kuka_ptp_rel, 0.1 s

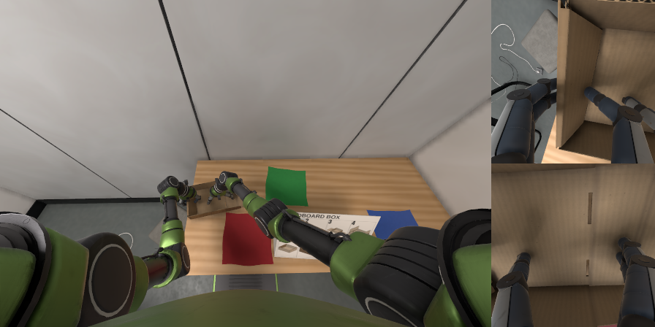R joints -36 30 36 44 -60 89, 484 150 16, 0 0 -100, 27 -96 0, 126, tips 0 -75 146, 12 74 147, -12 74 146. L joints 21 3 81 32 -89 80, 459 322 39, -3 14 -99, 22 -97 -14, 30, tips 0 25 145, 12 -21 146, -12 -21 146. Torso joints 752. Base. Camera 100 -1 967, 56 0 -83, -1 -100 0

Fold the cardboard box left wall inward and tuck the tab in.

R: GRIP(117.4)
L: GRIP(13.4)
L: SET_thumb({thumb_x 0.0, thumb_y -2.1, thumb_z -0.2})
L: SET_index({index_x 0.0, index_y 1.4, index_z -0.1})
L: SET_middle({middle_x 0.0, middle_y 1.5, middle_z -0.1})
